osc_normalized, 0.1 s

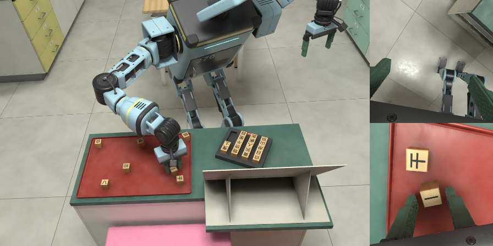R 530 -400 45, -1 0 -100, 0 -100 0, 40. L 413 312 282, 0 0 -100, 0 -100 0, 110. Base. Camera 1286 -592 1056, -67 23 -71, 40 91 -8

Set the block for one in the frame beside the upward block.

[-0.002, 0.004, -0.017, 0.000, 0.000, 0.000, 1.00, 0.000, 0.000, 0.000, 0.000, 0.000, 0.000, -1.00, 0.000, 0.000, 0.000]
